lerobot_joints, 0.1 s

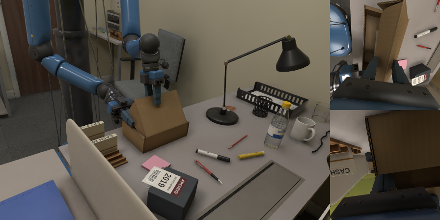R joints -32 -11 82 -93 -37 102, 514 -104 95, 97 -10 -23, 10 99 -3, 6. L joints -29 17 93 -5 -98 -70, 526 -10 167, 23 -3 -97, 96 -13 23, 41. Torso joints 731. Base. Camera 1100 -624 566, -57 68 -46, 73 67 10
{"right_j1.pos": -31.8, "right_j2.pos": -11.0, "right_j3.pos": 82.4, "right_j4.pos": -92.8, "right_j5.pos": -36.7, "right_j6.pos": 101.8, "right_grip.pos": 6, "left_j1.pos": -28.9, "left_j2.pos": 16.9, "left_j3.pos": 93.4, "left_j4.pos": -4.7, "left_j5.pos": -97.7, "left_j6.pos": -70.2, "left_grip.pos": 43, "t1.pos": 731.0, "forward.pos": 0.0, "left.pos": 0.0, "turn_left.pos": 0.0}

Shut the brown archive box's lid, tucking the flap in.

{"right_j1.pos": -32.0, "right_j2.pos": -11.0, "right_j3.pos": 82.3, "right_j4.pos": -93.5, "right_j5.pos": -37.0, "right_j6.pos": 102.3, "right_grip.pos": 28, "left_j1.pos": -28.8, "left_j2.pos": 17.0, "left_j3.pos": 91.8, "left_j4.pos": -5.1, "left_j5.pos": -95.9, "left_j6.pos": -70.2, "left_grip.pos": 43, "t1.pos": 730.8, "forward.pos": 0.2, "left.pos": 0.1, "turn_left.pos": 0.0}
